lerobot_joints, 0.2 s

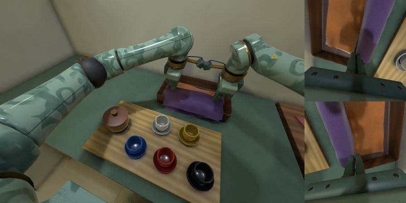R joints 102 20 -85 77 -135 108 112, 620 -91 95, 15 0 -99, 99 1 15, 5. L joints 94 18 -71 78 111 -121 6, 620 93 99, 16 0 -99, -99 0 -16, 2. Torso joints 214. Base. Head 22 47. Camera 197 29 446, 63 25 -73, 37 -93 0
{"right_j1.pos": 101.9, "right_j2.pos": 19.6, "right_j3.pos": -84.9, "right_j4.pos": 77.3, "right_j5.pos": -134.7, "right_j6.pos": 108.3, "right_j7.pos": 112.4, "right_grip.pos": 5, "left_j1.pos": 93.8, "left_j2.pos": 18.3, "left_j3.pos": -71.3, "left_j4.pos": 78.0, "left_j5.pos": 111.0, "left_j6.pos": -120.9, "left_j7.pos": 6.4, "left_grip.pos": 2, "t1.pos": 214.0, "forward.pos": 0.0, "left.pos": 0.0, "turn_left.pos": 0.0, "pan.pos": 21.9, "tilt.pos": 47.1}

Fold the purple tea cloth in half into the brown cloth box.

{"right_j1.pos": 100.8, "right_j2.pos": 17.9, "right_j3.pos": -84.8, "right_j4.pos": 72.9, "right_j5.pos": -135.4, "right_j6.pos": 105.4, "right_j7.pos": 111.1, "right_grip.pos": 4, "left_j1.pos": 92.6, "left_j2.pos": 16.2, "left_j3.pos": -70.0, "left_j4.pos": 73.1, "left_j5.pos": 105.8, "left_j6.pos": -118.3, "left_j7.pos": 1.5, "left_grip.pos": 1, "t1.pos": 214.0, "forward.pos": 0.0, "left.pos": -0.1, "turn_left.pos": 0.0, "pan.pos": 22.0, "tilt.pos": 47.1}
